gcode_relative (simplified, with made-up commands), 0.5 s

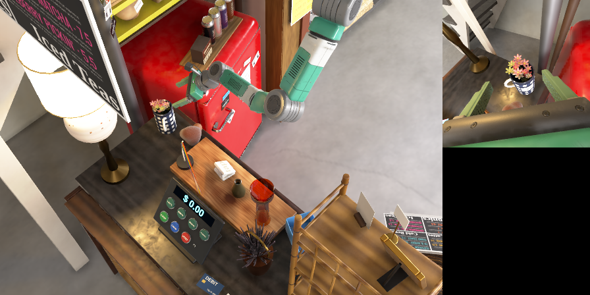R -497 -253 1123, -68 -42 -60, -53 85 0, 92. Base. Camera 541 -1153 2783, -38 40 -83, 80 60 -7

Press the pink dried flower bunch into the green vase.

G91 G1 X-18.7 Y-7.2 Z-15.2 A-0.4 B0.1 C-3.7 S91.7
